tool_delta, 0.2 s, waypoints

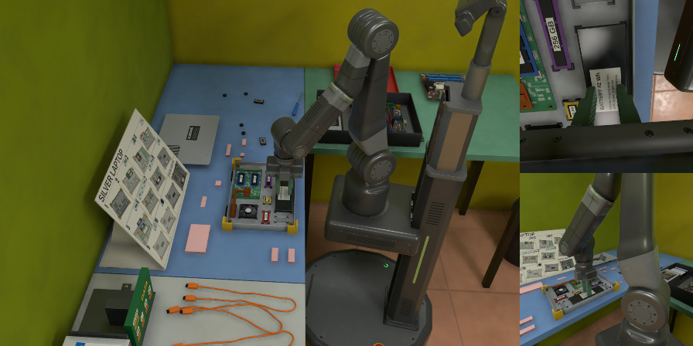R 79 1116 1232, 0 100 0, 100 0 -7, 25. Base. Camera 1151, 0 65 76, 100 0 0

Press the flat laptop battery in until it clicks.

R500501501500500500501 B500500500
